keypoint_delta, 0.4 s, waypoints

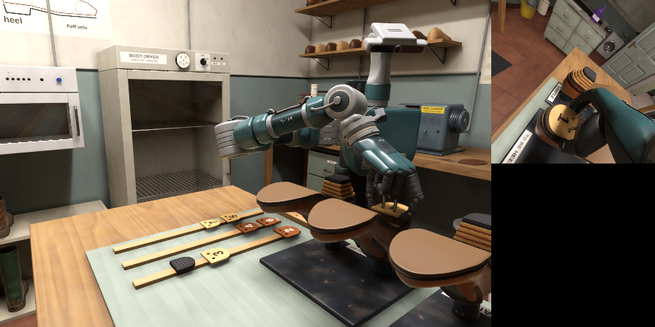R 282 222 577, 2 100 -1, 59 -2 -81, 54, tips 15 12 125, 23 82 125, 7 81 125, -10 42 57, -21 41 52. Base. Camera 1208, 0 23 97, 100 -1 0

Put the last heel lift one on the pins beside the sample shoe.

R500500500502501496497501504t500499500i500501500m500501500r500500500l500500500 B500500500
